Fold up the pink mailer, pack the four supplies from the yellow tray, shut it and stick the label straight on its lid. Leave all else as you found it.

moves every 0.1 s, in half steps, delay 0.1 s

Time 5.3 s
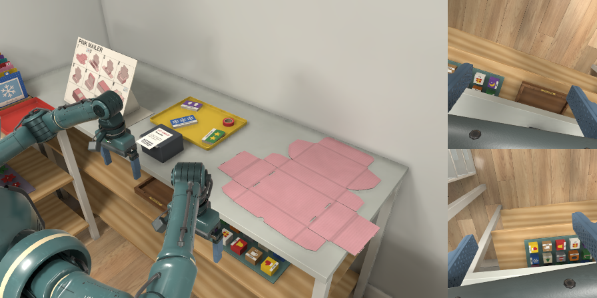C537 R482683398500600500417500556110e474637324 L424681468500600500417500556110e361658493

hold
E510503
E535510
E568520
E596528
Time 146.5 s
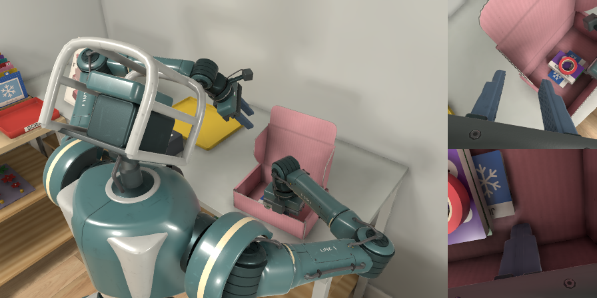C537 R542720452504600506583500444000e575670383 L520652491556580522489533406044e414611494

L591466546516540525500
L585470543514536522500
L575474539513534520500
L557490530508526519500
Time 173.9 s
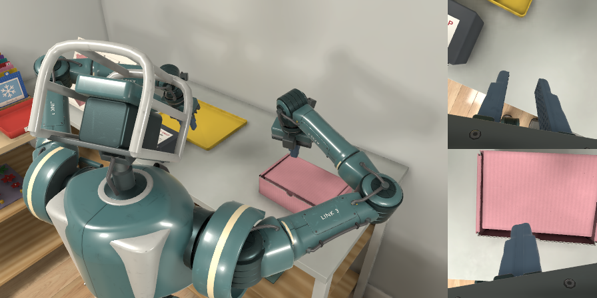C537 R547673477515594530590500457000e577643398 L465674515515594531590500457032e385611481

B494502542
B496501527
B499500511
hold
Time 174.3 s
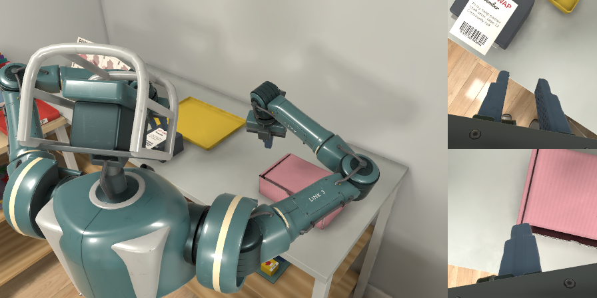C537 R531673486511594532595500469000e571643413 L445674514511594533595499469032e370611469

hold
hold
hold
hold
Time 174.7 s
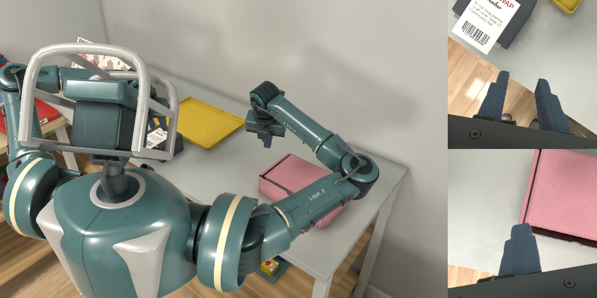C537 R531673487510594532595500469000e571643413 L445674514511594533595500469032e370611469

hold
R500506500 L500506500
R500518500e500518500 L500518500e500518500
R500536500e500536500 L500536500e500536500
R500548500e500544500 L500548500e500544500
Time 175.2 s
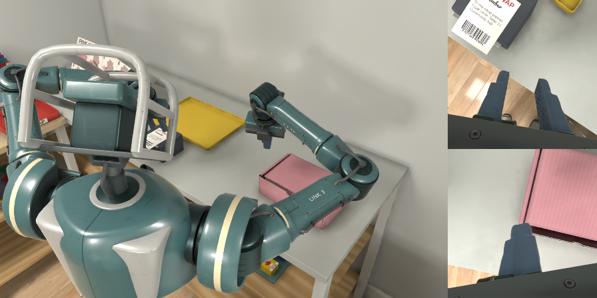C537 R531675487510594532595500469000e571644413 L445676514511594533595500469032e370612469

R500550500e500546500 L500550500e500544502
R500542500e500542500 L500544500e500542502
R500536500e500536500 L500536500e500538500
R500524500e498532500 L500524500e499534496
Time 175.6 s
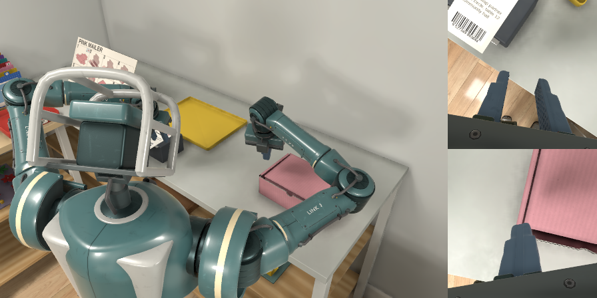C537 R531685487510594532595500469000e571654413 L445686514511594532595500469032e370622469

R500510500
hold
hold
hold
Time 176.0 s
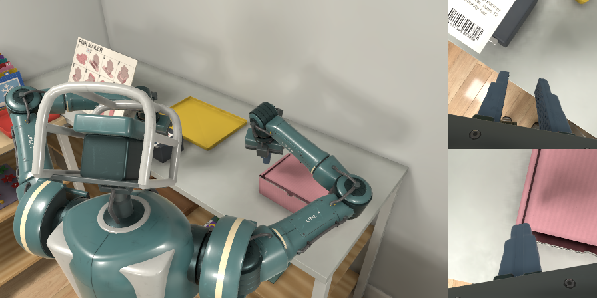C537 R531688487510594532595500469000e571658413 L445689514511594533595500469032e370626469

hold
L487500506508526509500
L472498513515552520500
L466496516518560523500
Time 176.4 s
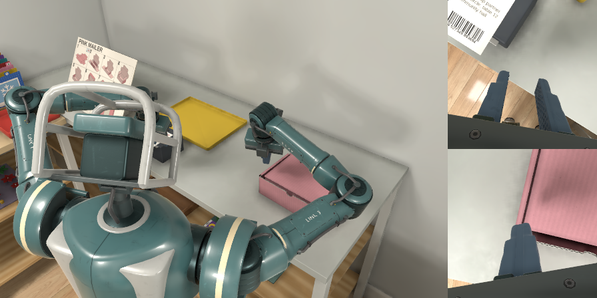C537 R531688487510594532595500469000e571658413 L444689514511594534592503462032e369627469

L468496515518562523500
L470496515518562521500
L470496513517560519500e461510482
L468496513523560514500e449516476
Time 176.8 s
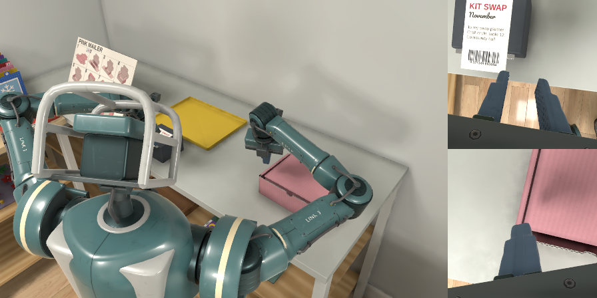C537 R531688487510594532595500469000e571658413 L436689518512590541563525426032e361630466

L468496515528562508500e436532470
L468496515529562503500
L468496513529560503500
L470496513529560503500
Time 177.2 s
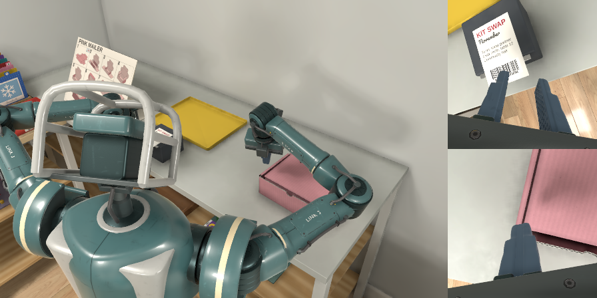C537 R531689487510594532595500469000e571658413 L428688521529581550517547413032e345639458

L470496515527560502500
L470498515523558494500
L472498513522556486500
L472496513520552485500e473548474
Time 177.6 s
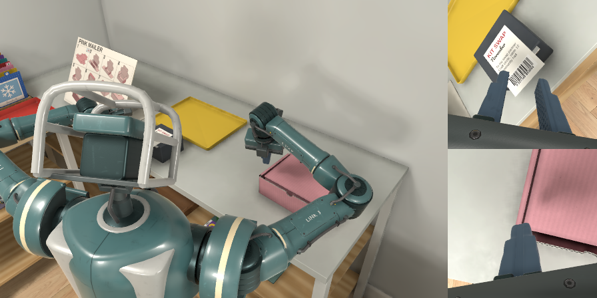C537 R531688487510594532595500469000e571658413 L422687524553571546481563425032e334650449

L474496514520550485500e486544488
L474498514520552485500e494540499
L472498513520556485500e504530512
L473496511520552485500e514514522
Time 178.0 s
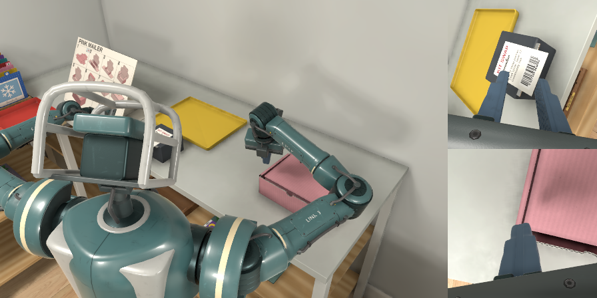C537 R531688487510594532595500469000e571658413 L415686527576557530464576446032e333659449

L487496506512530490500e511504516
Le503504506
hold
L502500500500500500500
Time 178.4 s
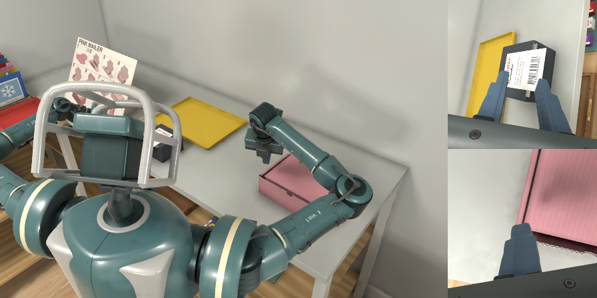C537 R531689487510594532595500469000e571658413 L413686528584551518460582459032e334660451

hold
L504508499
L512530498504496497500
L521550494507492493500
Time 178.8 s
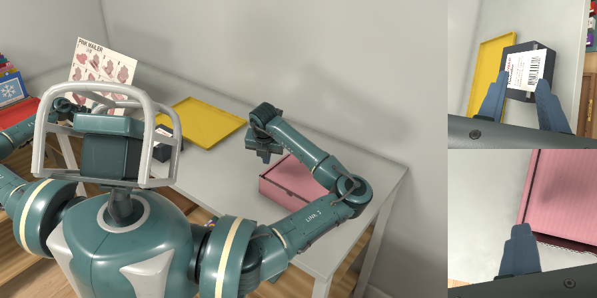C537 R531688487510594532595500469000e571658413 L413686528584551518460582459032e334660451

L525558494509492492500
L524556496509492492500
L525550502507494493500
L524538508505498495500
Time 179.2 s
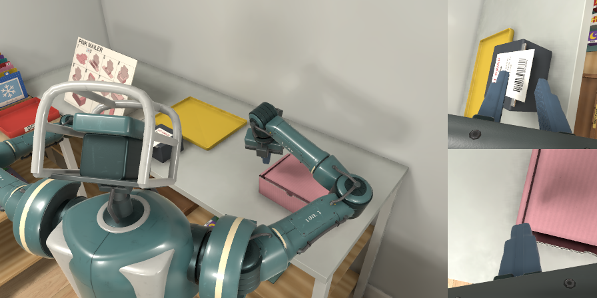C537 R531688487510594532595500469000e571658413 L419700527586544527467587462032e334664450

L521520515504500497500
L519506519
L519500519
L515498518
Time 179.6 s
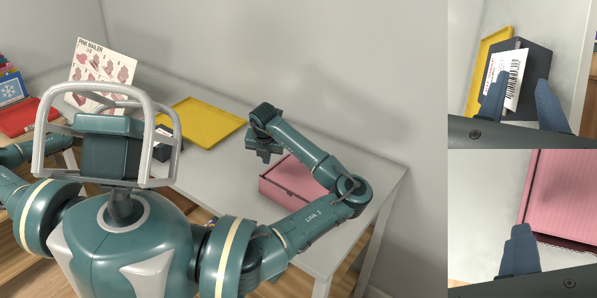C537 R531688487510594532595500469000e571658413 L423703530586542528469588464032e336665453

L511490514e511492514
L508486509e505488507
hold
hold
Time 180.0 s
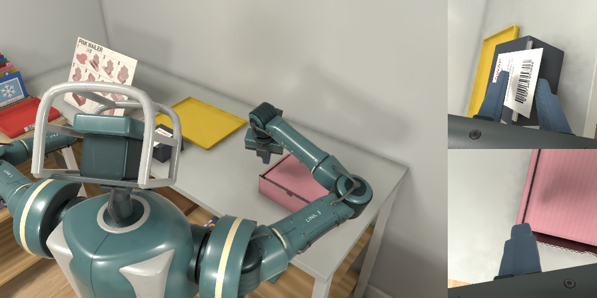C537 R531689487510594532595500469000e571658413 L426702534586542528469588464032e339664456

L500498500500500500468
L500496500
hold
hold
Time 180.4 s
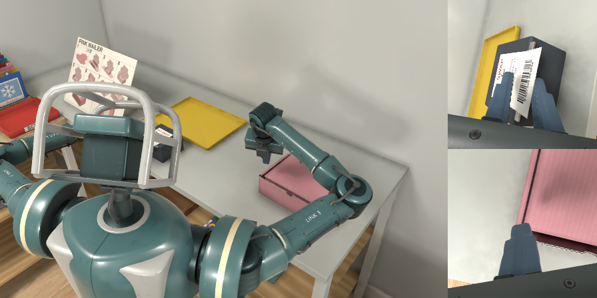C537 R531688487510594532595500469000e571658413 L426701534586542528469588464017e339664456

hold
hold
hold
hold
hold
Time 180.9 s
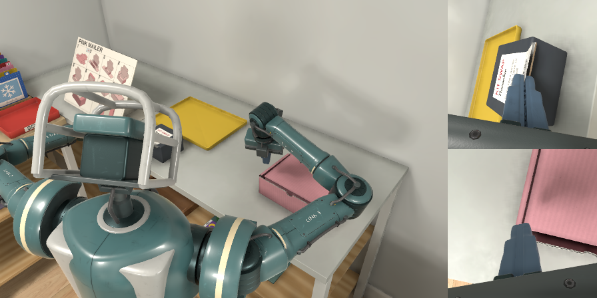C537 R531688487510594532595500469000e571658413 L426701534586542528469588465000e339664456

Le499514496
Le499526496
hold
Le499520496
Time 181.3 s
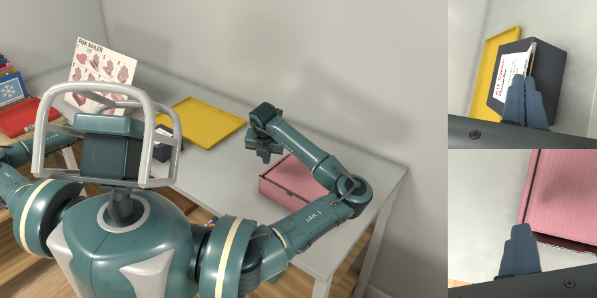C537 R531688487510594532595500469000e571658413 L426701534586542528469588465000e338667456

hold
Le499526494
L500500500500500500500
L500490500e499514496
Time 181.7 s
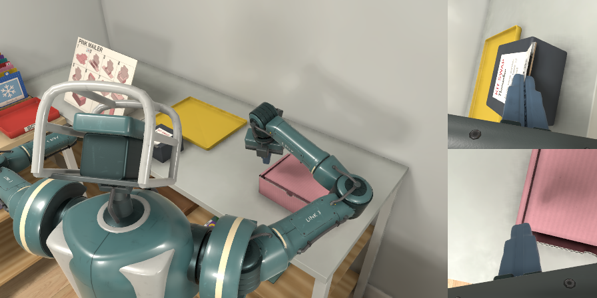C537 R531689487510594532595500469000e571658413 L426701534586542528469588465000e338671455

L500472500e500506498
L500452500
L500434500
L504428499
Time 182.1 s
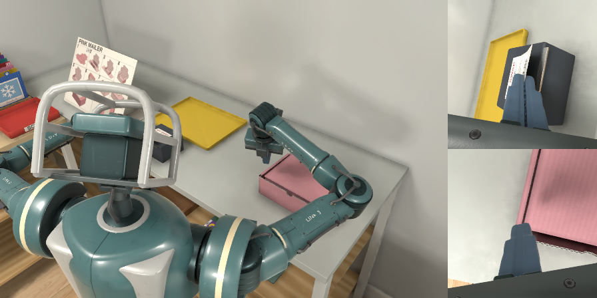C537 R531688487510594532595500469000e571658413 L426693534586542528469588464000e338673455

L510430496
L543450481
L589480461
L615498450500502500500
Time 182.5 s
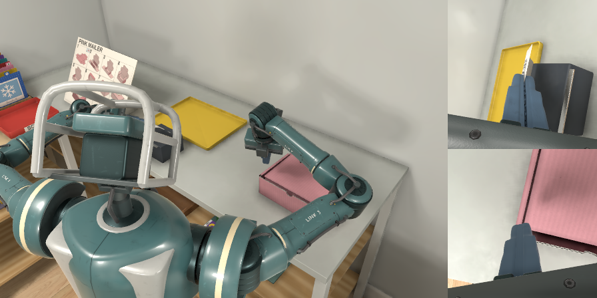C537 R531688487510594532595500469000e571658413 L433681531586542528469588464000e339669456

R502500500 L619500450e535490537
R527500489498506502500 L617500450500502498500e543486541
R563498477497512507500 L617500448
R584498470495516509500 L619500446
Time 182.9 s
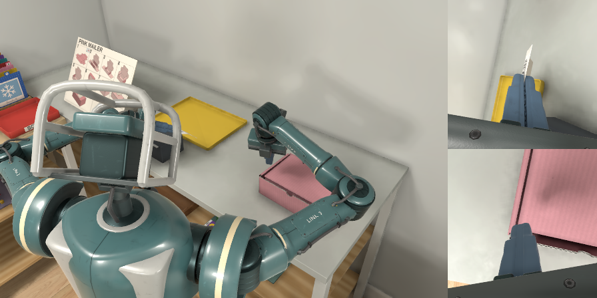C537 R535688485510594531594501466000e572658412 L459681520587542527469588465000e347667464

R588500469496518511500 L619500448
R586498469496518511500 L617500450500502500500
R586496469493518509500 L617500448e593494545
R588496469493518509500 L615500450
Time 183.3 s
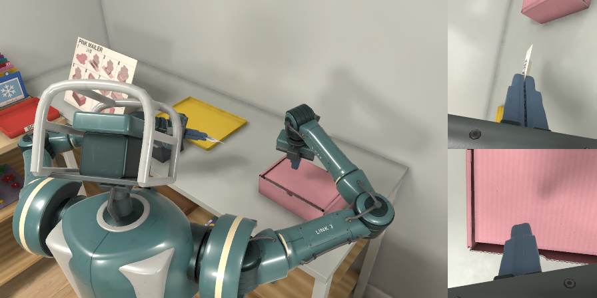C537 R554688478506596527588507454000e578659399 L486681508587541526468588465000e363665475

R588498469495518509500 L615500450498500500500
R586498467495518509500 L617500450
R586498469495518509500 L617502450500500500500
R586498469495518509500 L617500450
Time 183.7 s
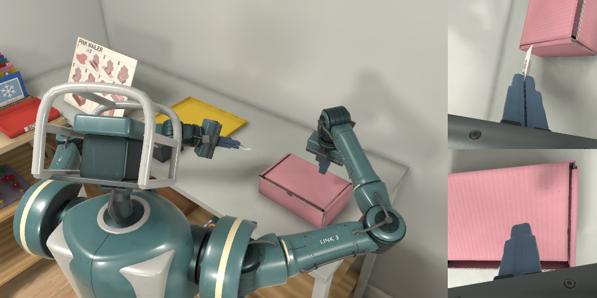C537 R574687471502597523581512442000e581660390 L513681497587542526468588465000e387667482

R586498469495518507500 L615500450500502500500e619502494
R561498478497512505500 L615500450e617498485
R523500492498504502500 L617500450e617492474
L617502450e618484464
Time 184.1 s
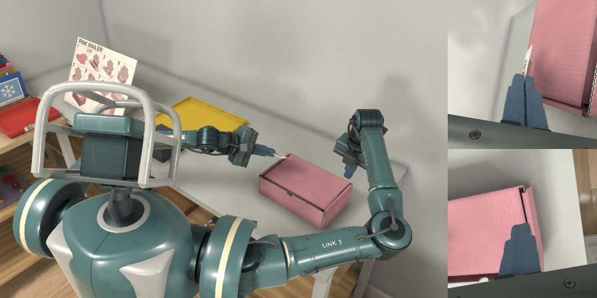C537 R589687466499598520573514434000e583660385 L539681485587542525467588466000e413668481

L616500452
L580500466
L530500487
L502500502500500498500
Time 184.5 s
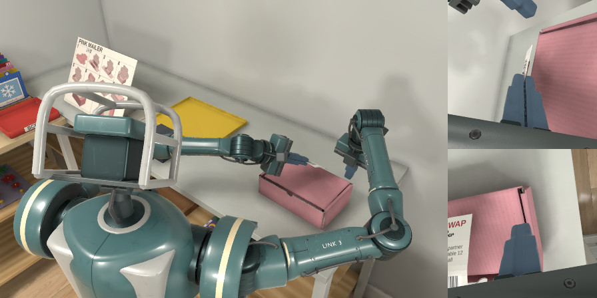C537 R589687466499598520573514434000e583660386 L559681476587542525467588466000e437665472

hold
hold
L501514504
L503534506
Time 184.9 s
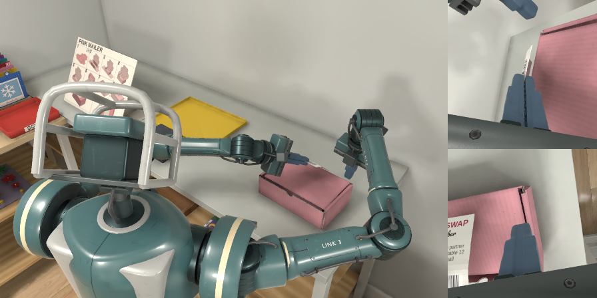C537 R589687466499598520574514434000e583660386 L559681477588541525468588466000e437666473

R490502512 L500540500
R476508528 L495536493
R468510538 L490532491
R466510542e490494536 L490528491
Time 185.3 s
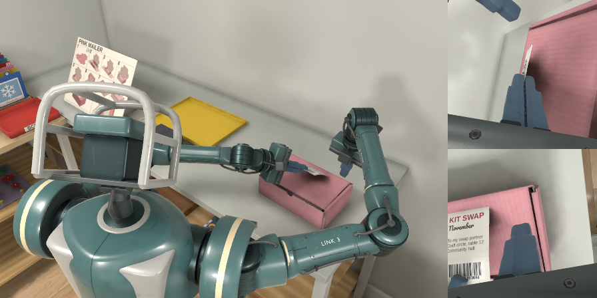C537 R584688471499598520574514434000e581660390 L559691476588541525468588466000e436672472

R466510540 L490526491
R466508540 L493524493
R468514538 L495524493
R471522531 L495524493
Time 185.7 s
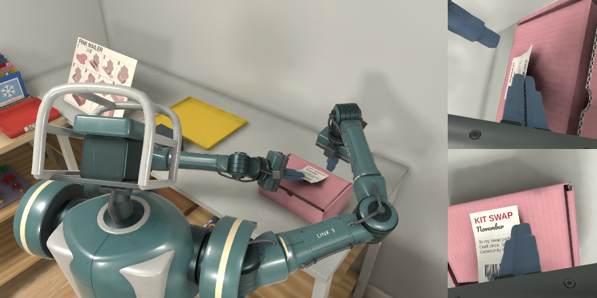C537 R578690479499598520573514434000e580660396 L557695474588541525468588466000e435675473

R474526527 L495524497
R476530524 L497522496
R479532520 L498514498
R484532513
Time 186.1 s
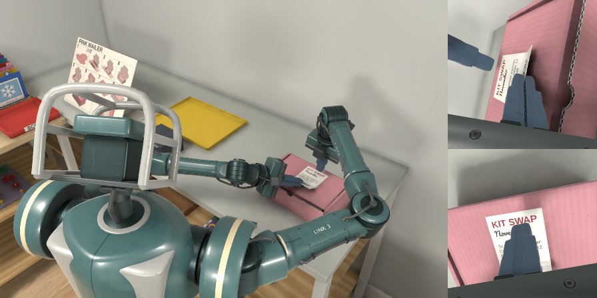C537 R572697486499598519573514434000e577662403 L556701474588541525468588466000e434680472

R491528508 L500500500
R496528503
R498520500
hold
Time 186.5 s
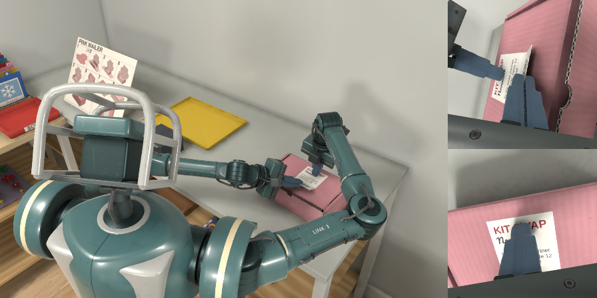C537 R571701487499598520573514434000e577664403 L556701474588542525468588466000e434680472

hold
L500498500500500500514
L500496500500500500509
hold
L500500498
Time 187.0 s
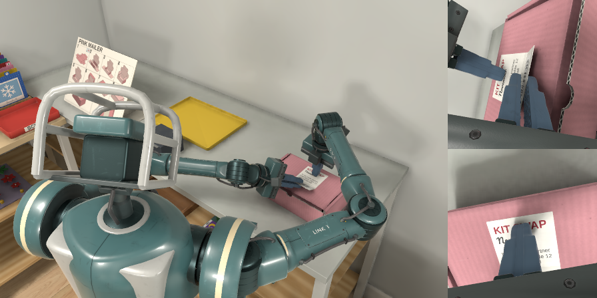C537 R571701487499598520573514434000e577664403 L556700474587542525467588466008e434679472

L500498498
L498498498
L490498491
L481494483498500500500
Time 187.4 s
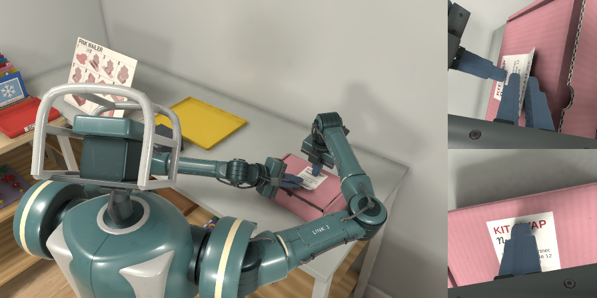C537 R571701487500598520573514434000e577664403 L556700473588542525468588466008e434679472

L477490482493500505500
L475486486488500512500
L474478492479500522500
L475472498474500527500
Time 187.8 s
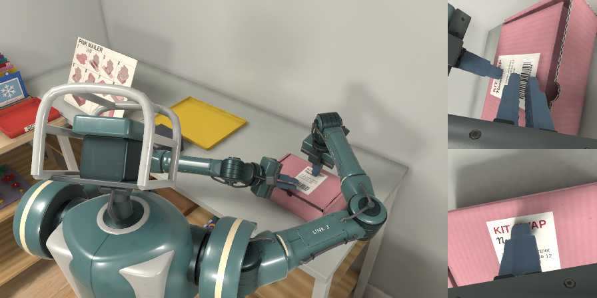C537 R571701487500598520573514434000e577664403 L550697469585549522462583460008e431673475

L486480498481500517500
hold
hold
hold
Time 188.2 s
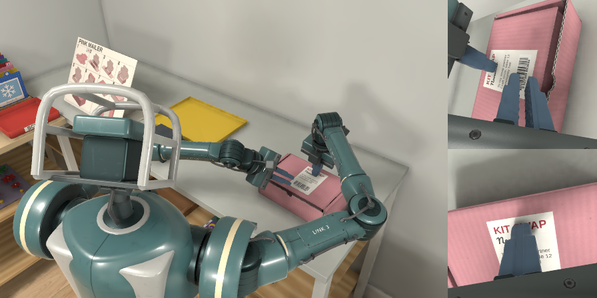C537 R571701487500598520573514434000e577664403 L548693469579559516454574451008e431669475

hold
R498500498 L475488533482488513540
R493486493 L452474563466476526540
R475486474 L441466575460472529540
R463494458 L440468569460472529537
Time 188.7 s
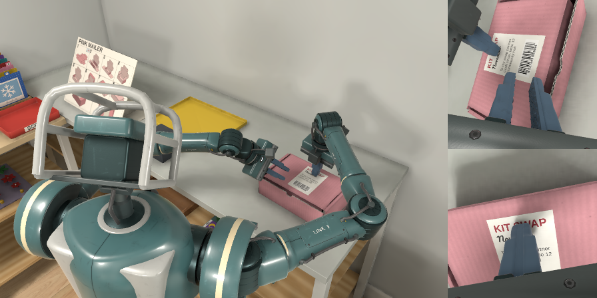C537 R570700486499598519574514434000e577664403 L542690475572568514453563438022e429665477

R472514468 L436474565463468522500
R488522488 L432478564468462513500
R495506495 L425484563473456509500
R490486491 L421486560479452506500
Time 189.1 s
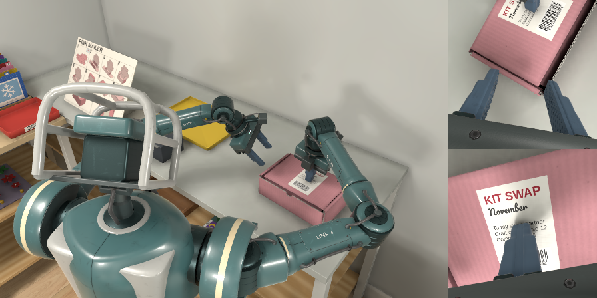C537 R564702480499598520573514434000e579665397 L528684490557582509464534413058e424659478

R476486476 L420490558480452503500
R461496460 L426490555482456501500
R472514468 L455492534488472502500
R490526488500500500500
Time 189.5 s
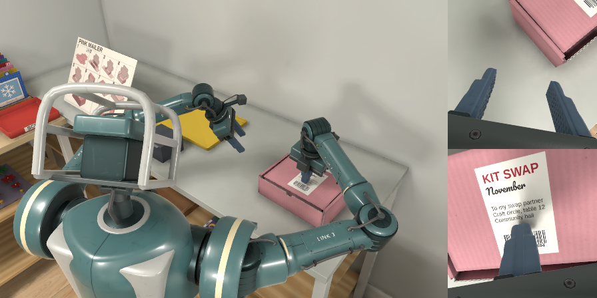C537 R559700475499598520574514434000e580664394 L511681503551585514497518402059e412657482

R499520496
R500508498
R500490500 L500502500
R500472500
